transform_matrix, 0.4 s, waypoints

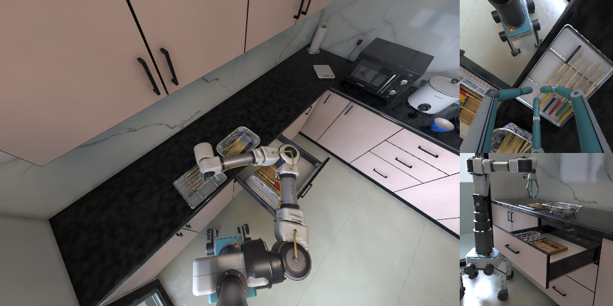R 461 55 300, 0 -1 -100, 73 68 -1, 20, tips 0 -16 199, 14 8 199, -14 8 199. Base. Camera 125 -13 1162, 49 -6 -87, -12 -99 0
matrix: -0.685 0.729 -0.002 0.461 0.728 0.685 -0.013 0.055 -0.008 -0.010 -1.000 0.300; gripper: 0.020; thumb: 0.000 -0.016 0.199; index: 0.014 0.008 0.199; middle: -0.014 0.008 0.199
base: 0.000 0.000 0.000

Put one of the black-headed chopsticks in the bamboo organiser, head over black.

matrix: -0.587 0.810 -0.004 0.455 0.810 0.587 -0.003 0.125 0.000 -0.004 -1.000 0.256; thumb: 0.000 -0.015 0.199; index: 0.014 0.009 0.199
